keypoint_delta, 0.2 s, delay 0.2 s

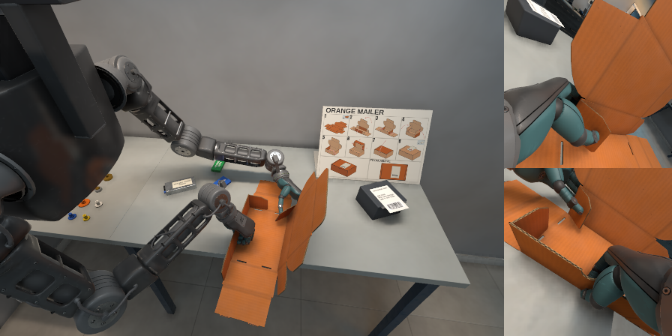R -59 743 502, -22 97 13, 95 24 -20, 0, tips 15 38 122, 19 50 122, 4 51 121, -12 50 120. L 113 708 564, -31 33 -89, -95 -19 26, 35, tips 15 -21 125, 21 -73 126, 4 -70 125, -12 -70 122. Base. Camera 1607, -2 66 75, 100 2 0

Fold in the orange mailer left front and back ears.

R498512498497499498497500497t505534481i501487494m500497499r500498499 L499501492515502496485496504t501489498i500508498m500502499r500504500 B500500500
